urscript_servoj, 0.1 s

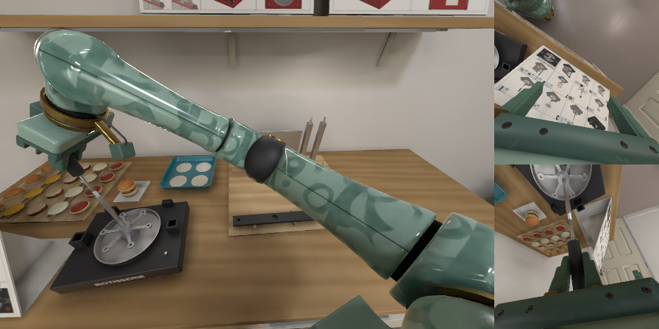R joints 87 -10 -53 78 91 -101 44, 496 190 1239, 32 60 -74, -89 46 -1, 21. L joints 124 63 -95 50 149 -150 48, 449 601 1245, 0 0 -100, -1 100 0, 110. Torso joints 382. Base. Head -23 39. Camera 131 -32 1430, 72 -30 -63, -38 -92 0
servoj([1.5153, -0.1718, -0.9189, 1.3533, 1.5870, -1.7654, 0.7730]) # right
rq_move(207) # right
servoj([2.1566, 1.0990, -1.6625, 0.8725, 2.5923, -2.6262, 0.8428]) # left
rq_move(0) # left
set_torso([0.382])
set_base([0.000, 0.000, 0.0000])
set_head([-0.3935, 0.6773])

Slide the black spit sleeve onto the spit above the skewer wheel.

servoj([1.4869, -0.1656, -0.9312, 1.3670, 1.5622, -1.7470, 0.7639]) # right
rq_move(255) # right
servoj([2.1558, 1.0980, -1.6621, 0.8712, 2.5916, -2.6257, 0.8421]) # left
set_base([0.000, 0.000, -0.0001])
